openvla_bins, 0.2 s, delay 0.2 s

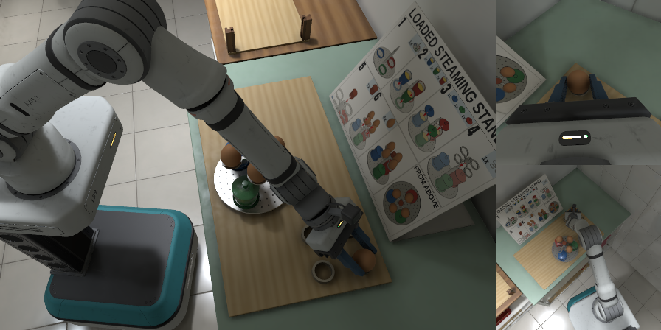R 226 185 727, 66 70 28, -58 71 -40, 43. Camera 770, -4 -52 -85

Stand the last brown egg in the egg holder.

119 109 116 128 128 128 92
